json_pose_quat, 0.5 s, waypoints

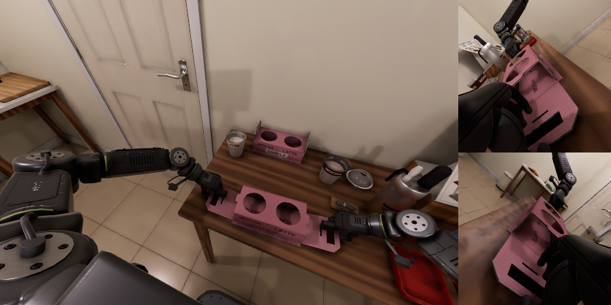R 442 -190 22, 0 21 -98, 2 98 21, 28, tips 13 11 91, 13 66 91, 5 37 62, -8 34 55, -18 32 51. L 422 204 23, 2 -21 -98, -11 97 -21, 28, tips 14 -10 91, 13 -66 91, 5 -36 62, -8 -33 55, -18 -33 50. Base. Head 22 45. Camera 128 31 599, 65 27 -71, 38 -93 0
{"right": {"position": [0.442, -0.190, 0.022], "rotation": [0.001, 0.010, 0.994, 0.107], "gripper": 0.028, "thumb": [0.013, 0.011, 0.091], "index": [0.013, 0.066, 0.091], "middle": [0.005, 0.037, 0.062], "ring": [-0.008, 0.034, 0.055], "little": [-0.018, 0.032, 0.051]}, "left": {"position": [0.422, 0.204, 0.023], "rotation": [0.004, -0.058, 0.992, -0.108], "gripper": 0.028, "thumb": [0.014, -0.010, 0.091], "index": [0.013, -0.066, 0.091], "middle": [0.005, -0.036, 0.062], "ring": [-0.008, -0.033, 0.055], "little": [-0.018, -0.033, 0.050]}, "base": [0.000, 0.000, 0.000], "head": [0.388, 0.792]}

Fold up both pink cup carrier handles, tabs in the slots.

{"right": {"position": [0.441, -0.164, 0.080], "rotation": [0.002, 0.011, 0.978, 0.207], "gripper": 0.022, "thumb": [0.014, 0.016, 0.088], "middle": [0.005, 0.037, 0.063], "ring": [-0.009, 0.034, 0.056], "little": [-0.017, 0.032, 0.050]}, "left": {"position": [0.423, 0.178, 0.081], "rotation": [0.011, -0.058, 0.976, -0.210], "gripper": 0.023, "thumb": [0.014, -0.016, 0.088], "middle": [0.005, -0.037, 0.062], "little": [-0.018, -0.033, 0.049]}}
